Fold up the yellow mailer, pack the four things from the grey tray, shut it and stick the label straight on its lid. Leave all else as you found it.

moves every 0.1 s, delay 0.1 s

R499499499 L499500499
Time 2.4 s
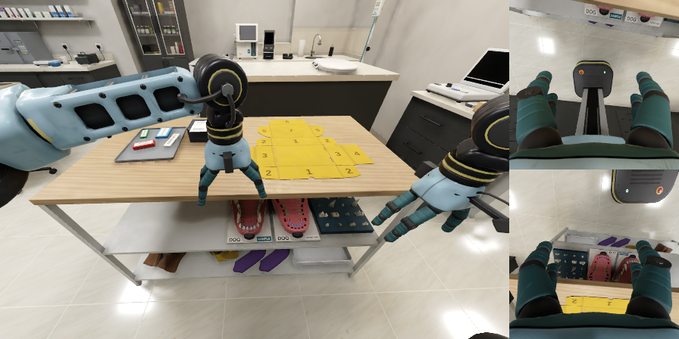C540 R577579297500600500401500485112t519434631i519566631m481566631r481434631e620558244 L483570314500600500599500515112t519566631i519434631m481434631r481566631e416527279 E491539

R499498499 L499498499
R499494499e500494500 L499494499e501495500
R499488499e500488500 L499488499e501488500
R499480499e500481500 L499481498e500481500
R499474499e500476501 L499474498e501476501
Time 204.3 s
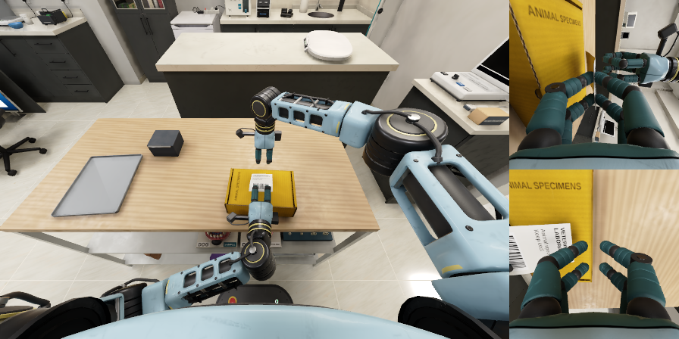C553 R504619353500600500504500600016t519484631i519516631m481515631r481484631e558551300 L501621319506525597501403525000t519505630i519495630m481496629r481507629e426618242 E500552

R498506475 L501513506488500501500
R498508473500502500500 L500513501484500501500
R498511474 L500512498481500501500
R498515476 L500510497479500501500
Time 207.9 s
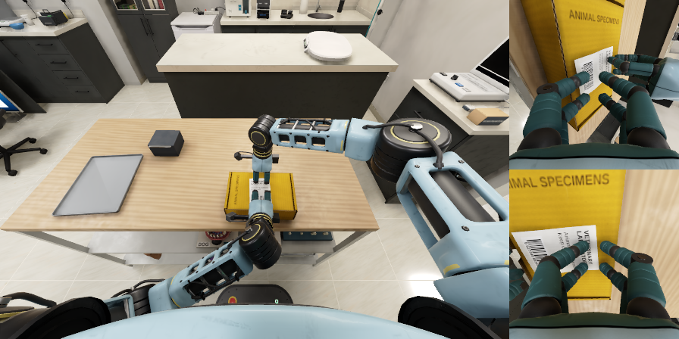C553 R502632340500600500506500600014t519486631i519516631m481516631r481483632e563556300 L501627313505563578504422563012t519514631i519486631m481486631r481514631e432618242 E500552

hold
hold
Rt500499500i500504502m500506502r500503499 L500500501
hold
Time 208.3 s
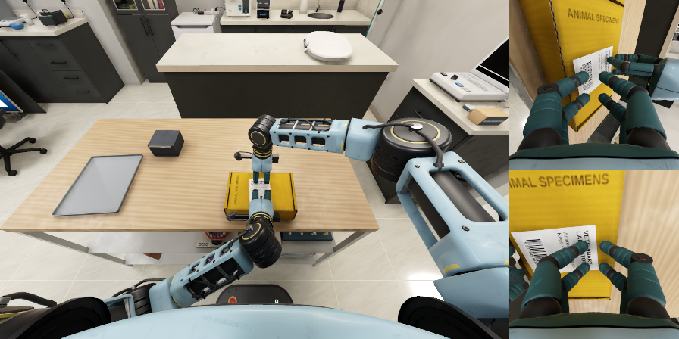C553 R502632340500600500506500600015t519485631i519515631m481515631r481486631e563556300 L501627313505563578504422563013t519514631i519485631m481486631r481514631e433618242 E500552

Rr500499500
Ri500505502m500507502r500497500 L500500496
Rt499499500 L500501483502499500500
Rm500508502 L499504470505498500500t500502500i500499500m500498500r500501500
Rm500508503r500499501 L499512464506497500500
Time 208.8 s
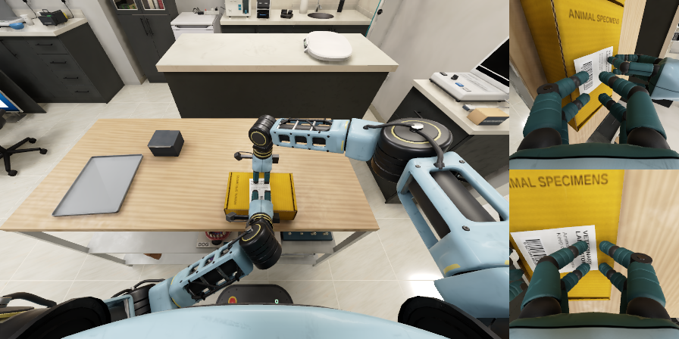C553 R502632340500600501506499600015t519484631i519515631m481514630r481485630e563556300 L501627312505562578504422562013t519514631i519485631m481486631r481514631e432619242 E500552

Rt500500501i500507503m500509503 L499521467507498500500
Rr500499501 L500532479508499500500
Rm500509503 L500537492509500500500
Rm500509503r500498501 L500533504507500500500
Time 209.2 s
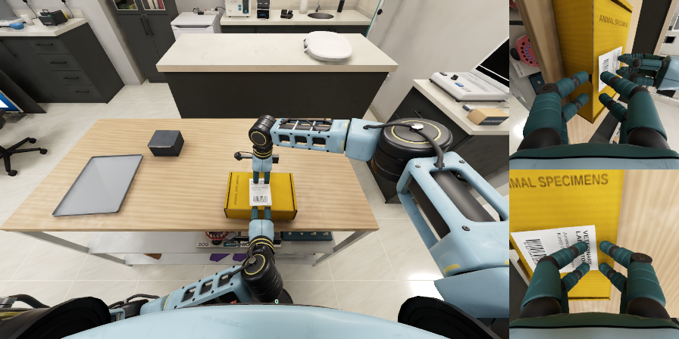C553 R502632340500600501506499600015t518484631i519515631m481515631r481485631e563556300 L500632302503556583502417556015t519516631i519484631m481484631r481515631e428619235 E500552

R502507499i500507502 L500523511504500500500
R501507493r500498500 L501512510
R501507486m500510502r500497500
R500507480t500498500m500509502r500498500
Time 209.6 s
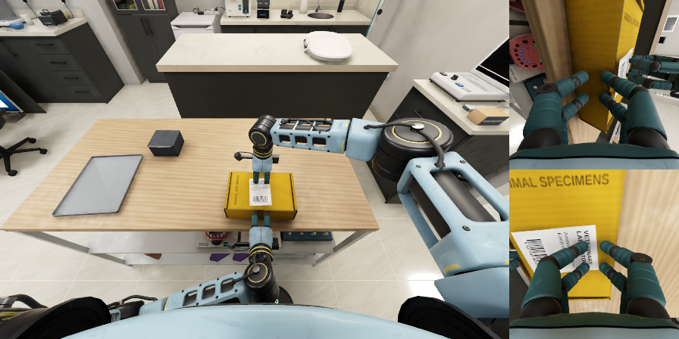C553 R502632340500600501506499600016t518485631i519516631m481516631r481485631e564556300 L500641303503550586502414550015t519516631i519484631m481484631r481515631e426618235 E500552

R500507476498499500500t500499500m500505502r500499500 L500501502500500500500
R499507475i500497500m500499501r500501500
R499508474t500501500i500493500m500491500 Lr500502501
R499507474i500492499m500482499
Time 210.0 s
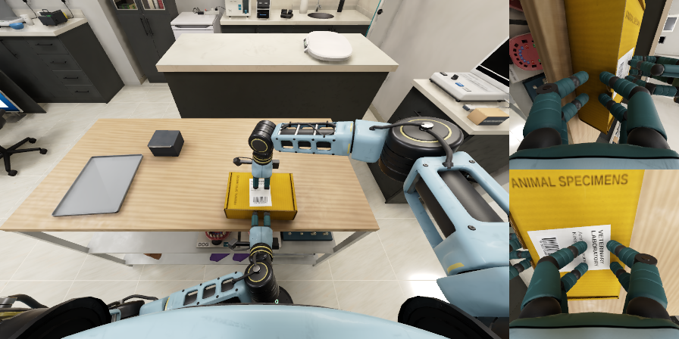C553 R502632334500600503505497600026t518483631i519525633m481535634r481483631e567555299 L500641303503550587502413550014t519514631i519484631m481484631r481514631e426618235 E500552

R498507473497499500500i500485497m500480497 Lt500502501
R498507471i500478496m500474496 Lt500503501r500503501
R497507469i500472494m500469494 Lr500506502
R497506467495498500500i500466493m500463492e504500499 Lt500508503r500509503
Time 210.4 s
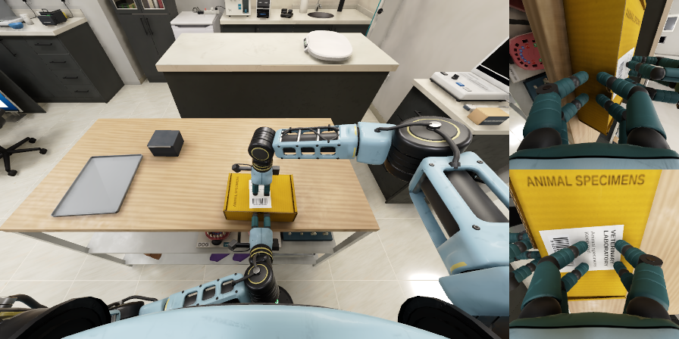C553 R501632328500600504505496600038t518484631i519538634m481540635r481484631e569554298 L500641302503550586502414550009t519510629i519484631m481484631r481509629e425618234 E500552

R497506468i500461491m500457490 Lt500512505r500513505
Rt500504498i500487498m500486498r500505498 Lt500515506r500516506
R498506478t500510496i500489498m500490499r500515494 L500502510t500518507r500519507e500500511
Rt500515493i500476497m500476498r500522489 Lt500520508r500521508e495497531
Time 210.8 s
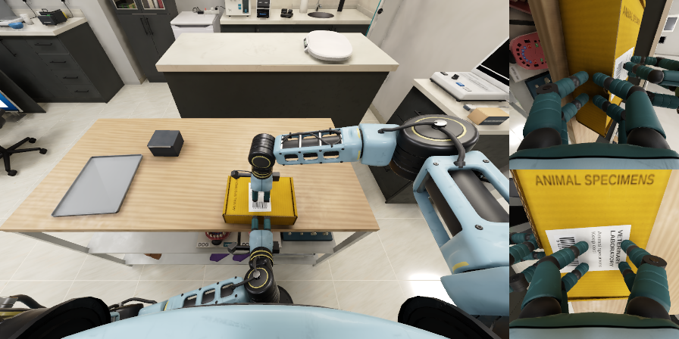C553 R501632322500600505504495600046t518486631i519547634m481549634r481485631e570553298 L500641300503550586502414550005t519506626i519484631m481484631r481505626e425618233 E500552

Rt500512494i500468498m500468499r500520489 Lt500522508r500523508e491492552
Rt500507497r500512494 L500501511t500523508r500524508e491486566
R500503494t500501500i500469498m500469499r500504499 Lt500521506r500522506e494480570
Ri500481496m500477496 Lt500513502r500512502e498476568
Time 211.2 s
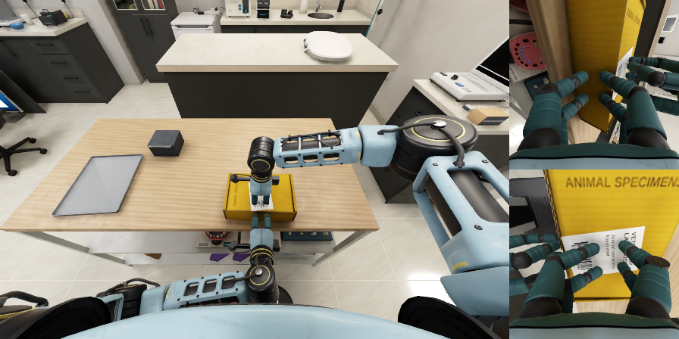C553 R500632319500600503503497600018t518500624i519534632m481539632r481506620e570553299 L501641303503550587502413550018t519519633i519484631m481484631r481518632e424617247 E500552

Ri500488496m500481496r500498502 Lt500508501r500507501e503471565
Rt500484507i500517502m500510501r500477510 Lt500504500r500504500e508468563
Rt500484506i500499502m500490501 Lt500500499r500501500e513464559
Ri500497502m500490502 Lt500498498r500498499e518461555
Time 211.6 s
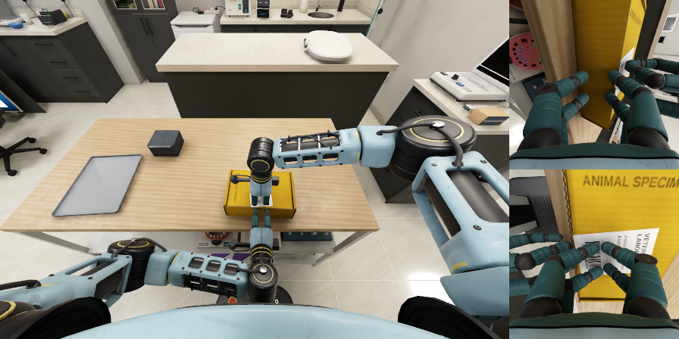C553 R500633318501600501503499600006t518497626i519519629m481522629r481503624e570554298 L501641303503550587502413550026t519527635i519484631m481484631r481526634e424609267 E500552

Ri500492501m500487501 Lt500493498r500496499e522457551
Rt500495500i500499500m500492500r500492501 L498498499t500495498i500496500m500496500r500499498e524456545
R501496498i500502500 L491487491493500501500t500496498r500499498e510461534
R504486498r500496500 L481472483487499501500i500496500r500499498e490469522
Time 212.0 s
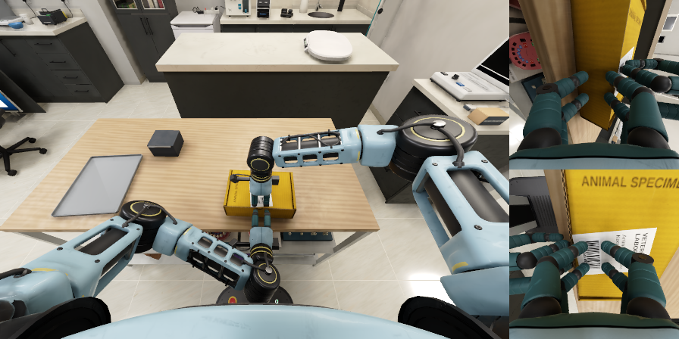C553 R500632319501600501503499600018t518483631i519517631m481518632r481484631e570553298 L501641303504550587501413550022t519522632i519484631m481483631r481523633e431596283 E500552

R515472501 L468460485480499501500r500497499e466467517
R529461504i500501500m500503500 L458454494476499501500e446462512
R546466506m500505500 L452458511470500502500
R560478508 L451465525465500502500
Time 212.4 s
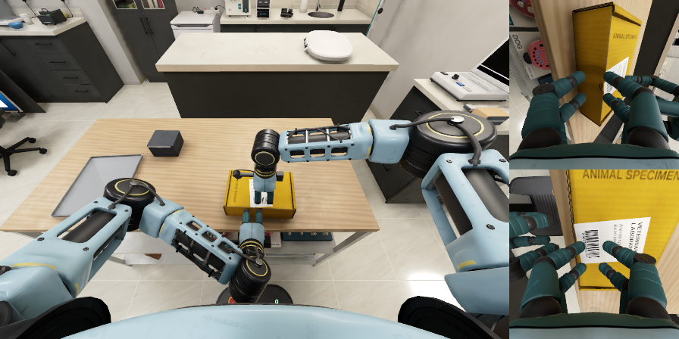C553 R504625319500600501503499600023t518480631i519520631m481515631r481480631e575550296 L492631299503565576502424565024t519520631i519480631m481480631r481521631e423585290 E500552

R568493509500499500500 L454478539460499502500r500499500
R572503509 L457488549456498501500
R574508508500498499500m500501500e547501467 L460495557453498500500
R572510508e540501468 L463497558454498498500
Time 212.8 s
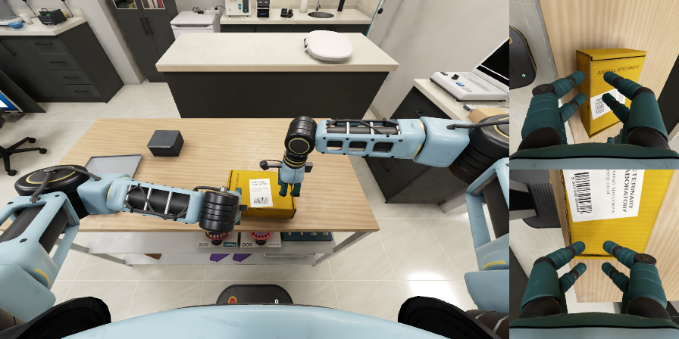C553 R525621322499600501502499600024t518480631i519520631m481519631r481480631e592548288 L477624310499591542503458590024t519520631i519480631m481480631r481520631e401571288 E500552

R553508505499499499500 L474498543466498497500
R530505502 L485498523481499497500
hold
hold
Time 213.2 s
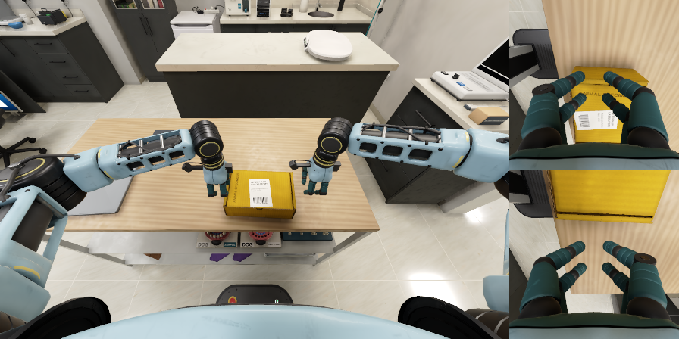C553 R543623323499600500501500600024t518480631i519520631m481520631r481480631e602548279 L467624324500600501501499600025t519520631i519480631m481480631r481520631e399566287 E500552

hold
hold
hold
hold
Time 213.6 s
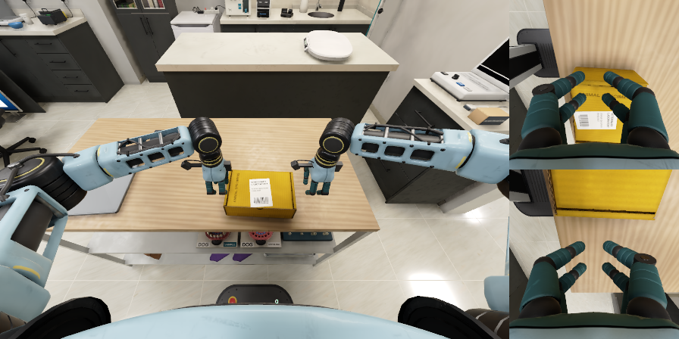C553 R544623324500600500501500600024t518480631i519520631m481520631r481480631e603548279 L467623325500600500501500600025t519520631i519480631m481480631r481520631e399566288 E500552

R499500500 L500499497
L500499496
hold
hold
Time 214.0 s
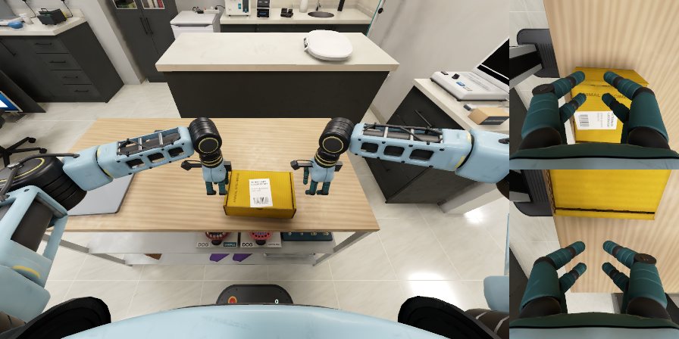C553 R544623324500600500501500600024t518480631i519520631m481520631r481480631e603548279 L467623324500600500501500600025t519520631i519480631m481480631r481520631e399566288 E500552

hold
R483500500500499500500t500497501i500503500m500503500r500497500 L500502502500501494500t500502500i500498500m500497500r500503500
R466500500501498500500t500486501i500514500m500514500r500486500 L501504505500501488500t500514500i500486500m500485500r500515500
R451500501t500486500 L501506508499501483500t500515500i500484500m500484500r500516500
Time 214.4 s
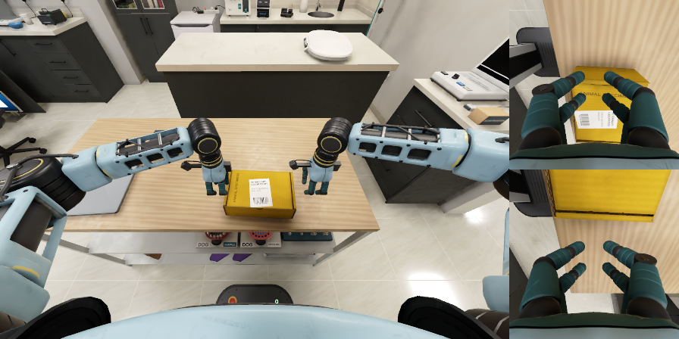C553 R542624324500600500501500600027t518479631i519521631m481521631r481479631e602548280 L467624325503600500501500600027t519522631i519479631m481479631r481521631e398566287 E500552

R446500501501498500500 L501507509499502481500t500512500
R446500501500498500500e460501527 L501507510499502480500
R447501501500497501500e458501525 L502507510500502480500
R447501501 L502507509500501480500
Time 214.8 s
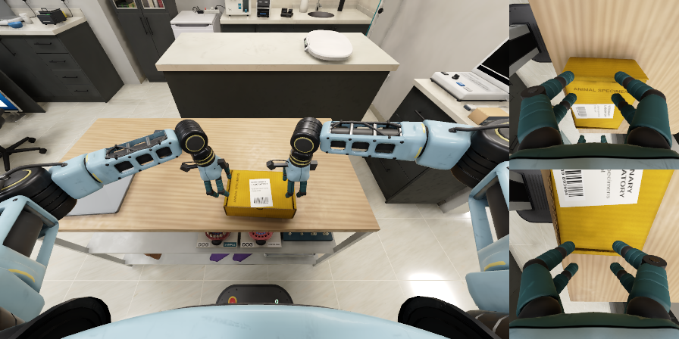C553 R525624325501600500498500600051t518466631i519533631m481533631r481467631e591549288 L468626328524597498504501600055t519536631i519464631m481465631r481536631e395569283 E500552

R448502501501497501500 L502507510500501481500
R451510500 L502507509500501482500
R458518500501498500500 L501508509501501483500
R472517500 L501511505501501488500
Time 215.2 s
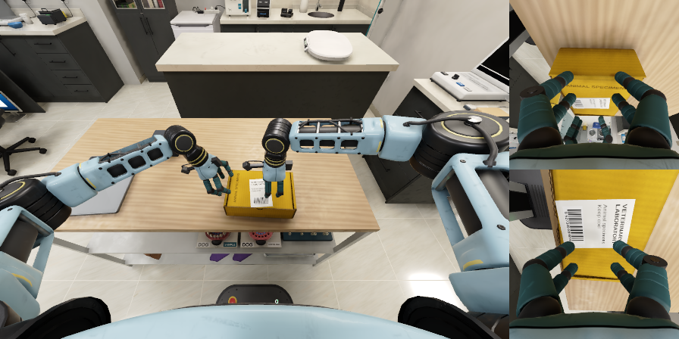C553 R508626326500600500495500600052t518466631i519534631m481534631r481466631e577550295 L469628331544590497505501600056t519536631i519464631m481464631r481536631e392572279 E500552

R486510500501499501500 L501514502
L502515500
L502515499
L502514499500500500500
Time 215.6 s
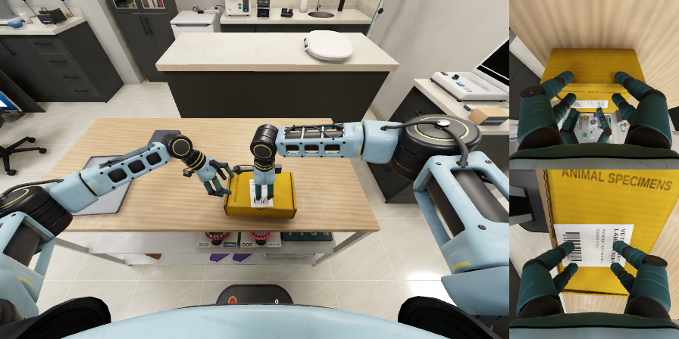C553 R503630326500600501494499600052t518466631i519534631m481534631r481466631e571553297 L470633332551586497506500600056t519536631i519464631m481464631r481536631e391576277 E500552

R501500499 L501514499
R500504499 L500511498
R501509500
R501512501
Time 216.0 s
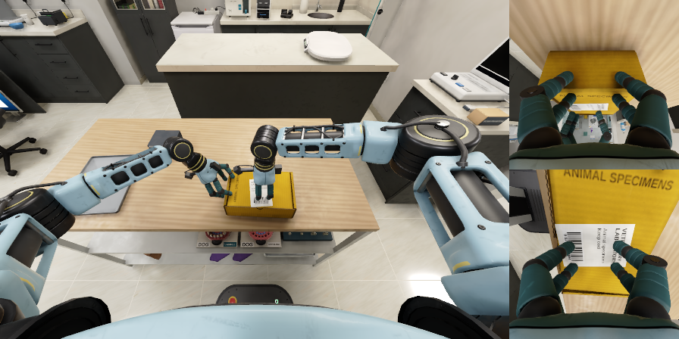C553 R503630327500600501494499600052t518466631i519534631m481534631r481466631e571553298 L470635333552585499506498600056t519536631i519464631m481464631r481536630e391577278 E500552

R501513501
R500509502499501500500
R500507503499502500500 Lm500500501r500500502
R500506505499503500500
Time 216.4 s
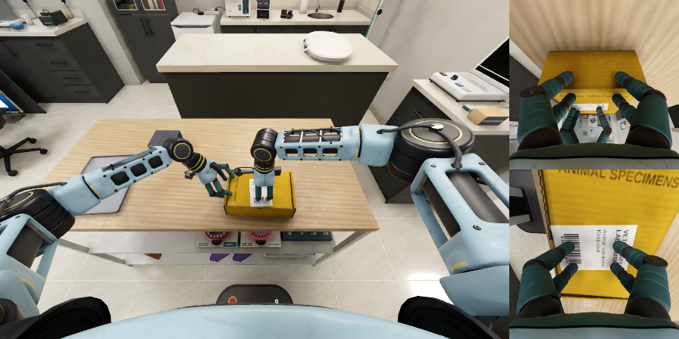C553 R503633327500600502495498600051t518466631i519533631m481533631r481466631e570555299 L470635334553585499506498600056t519536631i519464631m481464631r481536630e391577278 E500552

R501506506499504500500
R501506506499504500500i500503501m500503501 Lr500499502
R501506507498504500500
R502506507498504500500i500505501m500506501e496499501
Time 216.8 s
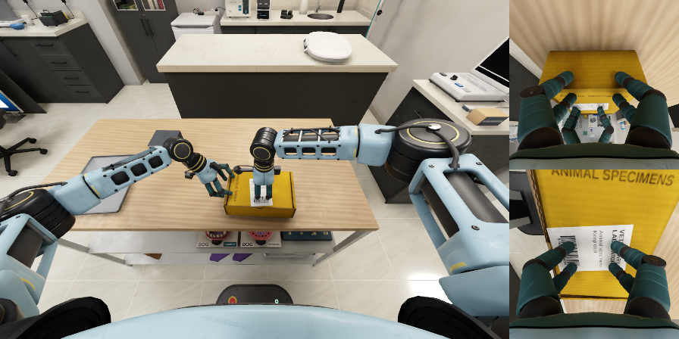C553 R503633329500600502499498600048t518466631i519530630m481530630r481465631e570555299 L470635334553585499506497600056t519536631i519464631m481465631r481537631e392577278 E500552

R502506507498505500500i500507501m500507501e496499501 Lr500498502
R502506508499505500500i500509501m500509501e496501501 Lm500498501
R502506508499505500500i500510502m500510502 Lr500497502
Ri500511502m500510502 Lm500497500
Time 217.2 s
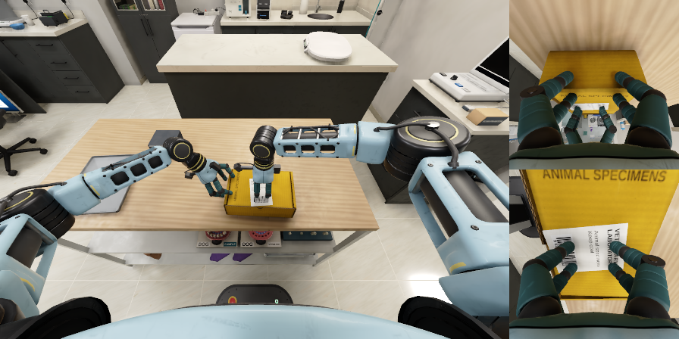C553 R503632331500600502503498600048t518466631i519530630m481530630r481465631e569554300 L470635334553585499506497600056t519536631i519464631m481465631r481537631e391577278 E500552

Ri500511502m500510502 Lr500497501
Rm500510501 Lm500497500r500497501
Ri500511501m500510501 Lm500497500
Ri500511501m500510501 Lm500497500r500496501
Rm500509501
R502502502t500496500i500516500m500514500r500496500 L500511499m500497500r500496500
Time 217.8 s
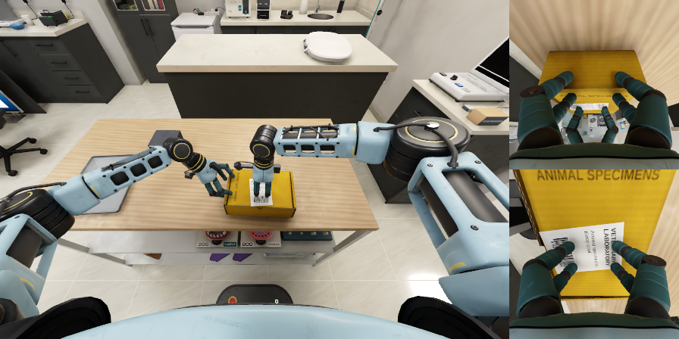C553 R503632331500600502505498600051t518466631i519533631m481533631r481466631e569555300 L470635334553585500506497600056t519536631i519464631m481464631r481537632e391577278 E500552

R503494500498500501500i500516500m500515500 L500512499
R508490496499500505500i500514500m500513500 L500513499
R514488491501500511500i500500499m500503500
R520490486503500516500i500492500m500494500
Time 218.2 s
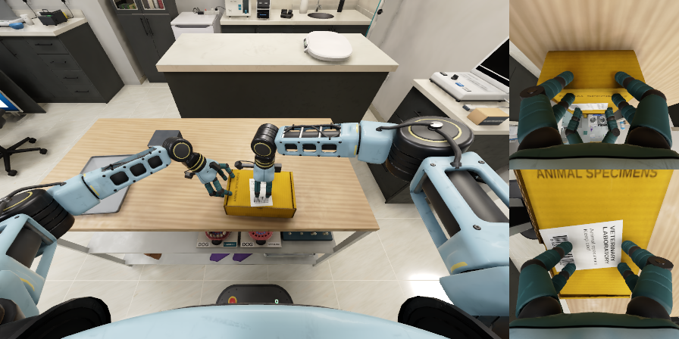C553 R503631330499600502505498600069t518462631i519547631m481546631r481463631e570554298 L470635334553585499506497600056t519536631i519464631m481461631r481535631e391577277 E500552

R523492485504500519500i500491500m500491500 Lm500501501
R520498487504500516500 L500512497m500502501r500498502
R513506492502500510500 Lr500498502
R505513496501500505500i500498500
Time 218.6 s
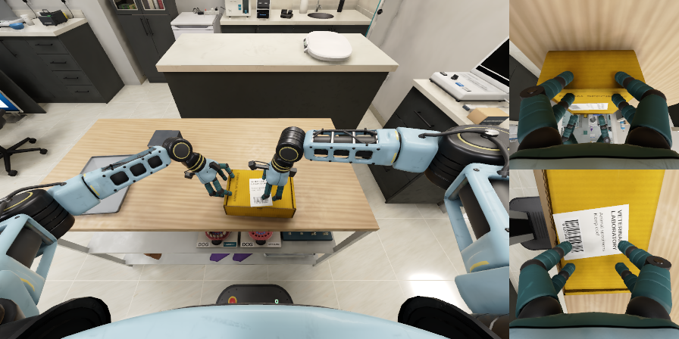C553 R509628326480598506506495600062t518462631i519540631m481540631r481462631e587554292 L470635334553585499506497600056t519536631i519464631m481462631r481536630e391577278 E500552

R501517500 Lm500502500r500498502
R499516501
R497511501e495500503 Lm500503500
R496510501e495500503
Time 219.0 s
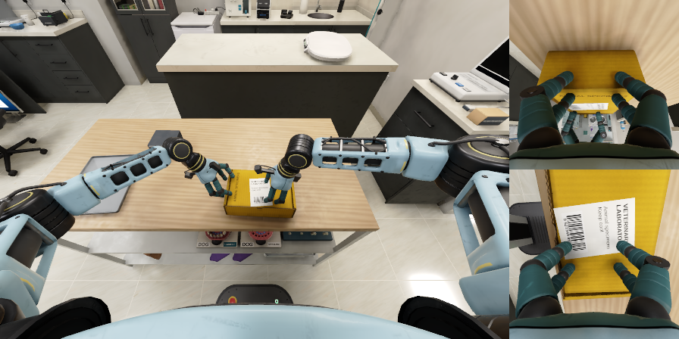C553 R511631325476597507506494600060t518462631i519538631m481539631r481462630e590557290 L470635334553585499506497600056t519536631i519464631m481463631r481536631e391577278 E500552

R495509502r500499502e495500503
R493509502m500499500r500498502e496504502
R492509502r500498503 Lm500502501
R492509502501501501500
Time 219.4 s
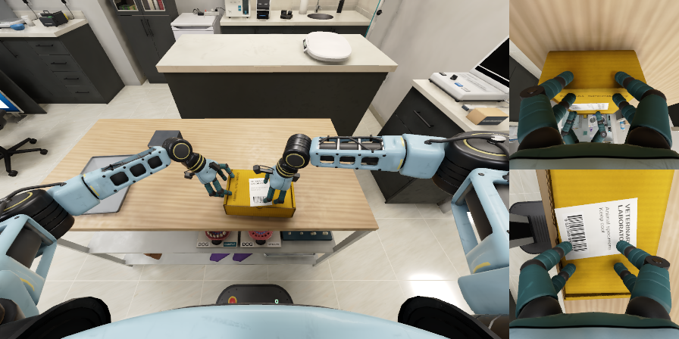C553 R510632326477597506506495600060t518462631i519538631m481539631r481463629e588556292 L469635334553585500506497600056t519536631i519464631m481463631r481537631e391577278 E500552

R492509502m500499500r500498503
R492509503 Lm500503501r500496502
R493509503m500499500r500499503
R493509503 Lm500503500r500496501
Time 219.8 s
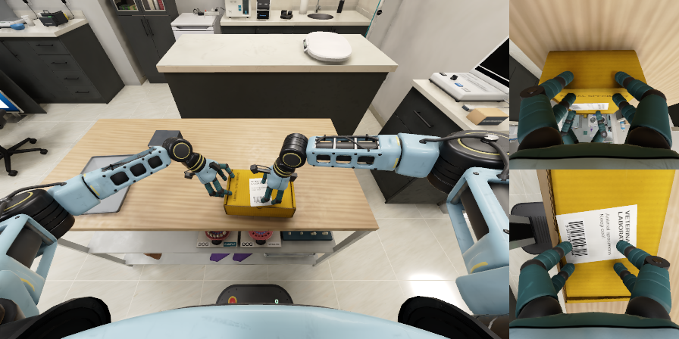C553 R508631325477597505506496600060t518462631i519538631m481538631r481461630e587556293 L470635334553585499506497600056t519536631i519464631m481463631r481537631e391577278 E500552

R493509503
R492510503r500501502 Lr500496501
R492510503r500502502
R493510503r500503502
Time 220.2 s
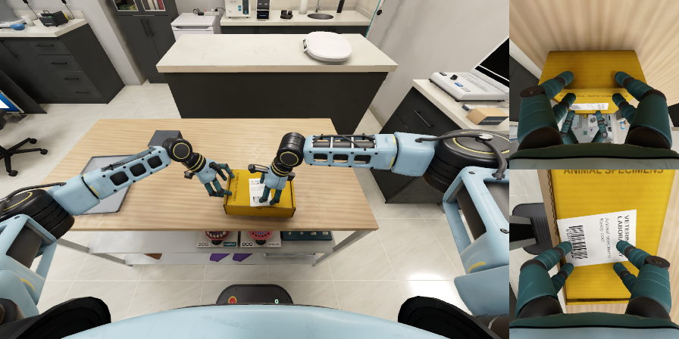C553 R506631326477597505506497600060t518462631i519538631m481538631r481459631e585556294 L469635334553585499506497600056t519536631i519464631m481463631r481537631e391577278 E500552

Rr500504502 Lr500495501
hold
Rr500505502 Lm500504500
Rr500506502
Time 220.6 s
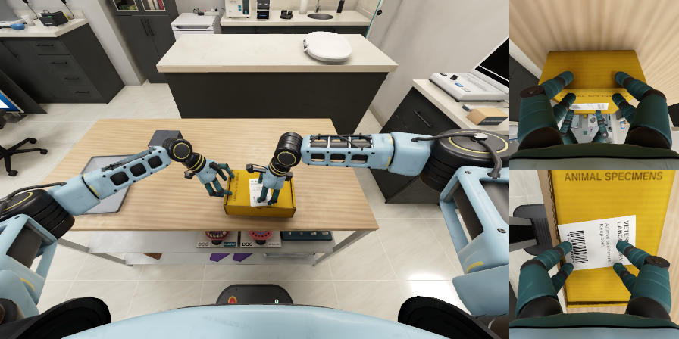C553 R505631326477597504506497600060t518462631i519538631m481538631r481459631e584556294 L470635334553585499506497600056t519536631i519464631m481463631r481537631e391577278 E500552

hold
Rr500507501
hold
Rr500507501
Rr500506501 Lm500504500r500494501
R500505503t500511500i500489500m500489500r500512500
R501495503t500512500i500488500m500488500
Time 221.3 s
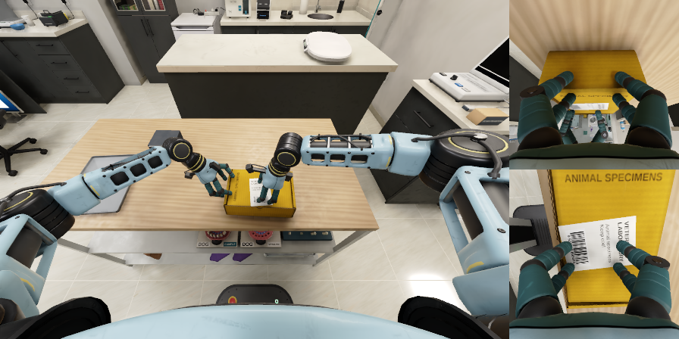C553 R505631326477597505507497600060t518462631i519538631m481538631r481461631e584556294 L470635334553585499506497600056t519536631i519464631m481464631r481537631e391577279 E500552

R511484504t500512500i500488500m500488500r500512500 L500508499t500489500i500511500m500512500r500488500
R530472504502500500500t500510500i500489500m500488500r500512500 L499499499t500488500i500512500r500488500
R552471502500499496500t500505500i500494500m500495500r500507500 L496487496t500488500i500512500m500512500r500488500
R569480500498497490500t500504500i500495500m500495500r500506500e537482476 L492473491497500505500t500495500i500506500m500511500r500488500
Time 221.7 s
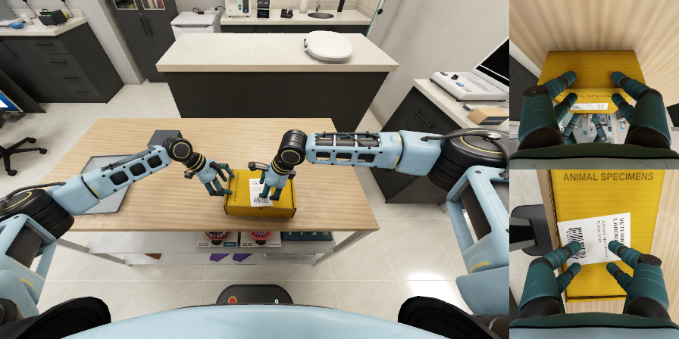C553 R508627325477597506507495600034t518476631i519525631m481525631r481472631e588554291 L470634333553585499506498600041t519528631i519470632m481469631r481535631e391577277 E500552

R578491496497496484500t501500500i500499500m500499500r500503500e532485476 L492464486499499511500t500495500i500506500m500505500r500489500e494486500
R583499495496495481500t500504499i500493498m500493498r500506498e527488478 L494470483500498524500m500505500r500494500e504476515
R572503495496496483500t500501500i500499500m500498500r500503500e520493482 L499482481500497535500i500504499m500503499r500497499e518477528
R548503498497498488500t500504499i500493498m500494498r500507498 L502491482500496542500i500502500m500502500r500498500
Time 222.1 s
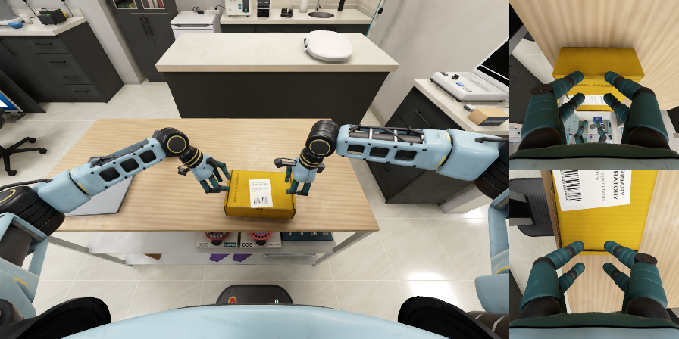C553 R532623324489599504503497600025t519479631i519521631m481521631r481478631e600550282 L467626330543590498505500600026t519521631i519478631m481478631r481522631e389573277 E500552

R524502499t500499501i500501501m500501501r500500501 L502495485501496538500
L501496490501497526500
Ri500503501r500498501
hold
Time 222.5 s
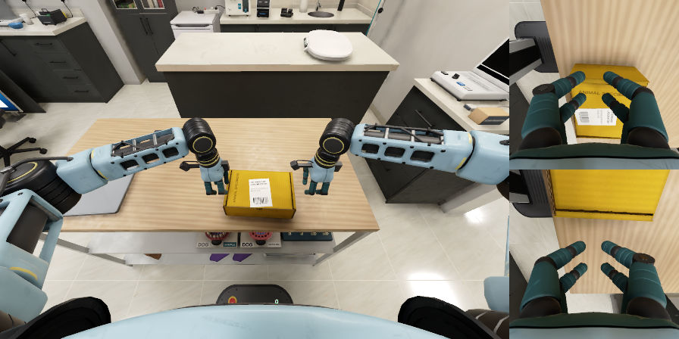C553 R544623324499600501501499600022t519481631i519518631m481518631r481481631e603548278 L466624324504600499501500600024t519520631i519480631m481480631r481520631e397567286 E500552

Rm500501500
hold
hold
B502507500
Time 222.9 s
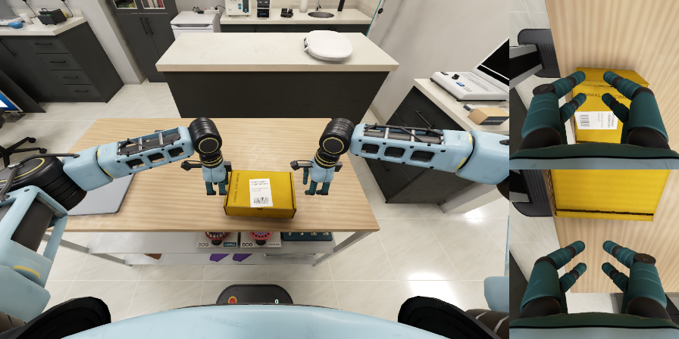C553 R544623324500600501501499600024t519480631i519520631m481520631r481480631e603548279 L467623324500600500501500600024t519520631i519480631m481480631r481520631e399566288 E500552

B505520500
B508536500
L493502500 B511548501
B514556501
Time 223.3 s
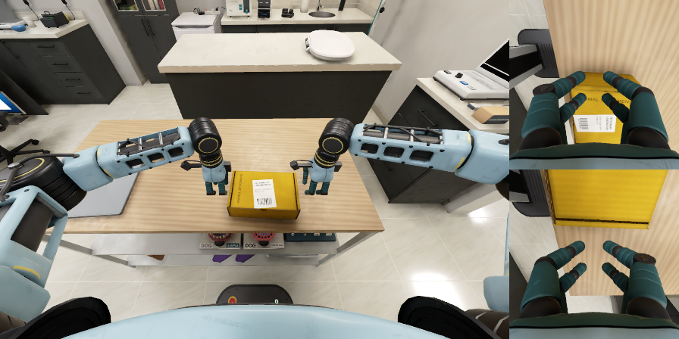C553 R542624324499600501501499600024t519480631i519520631m481520631r481480631e600548279 L465623324499600500501500600024t519520631i519480631m481480631r481520631e396566288 E500552

B515559501
B514557500
B511549500
B509538500
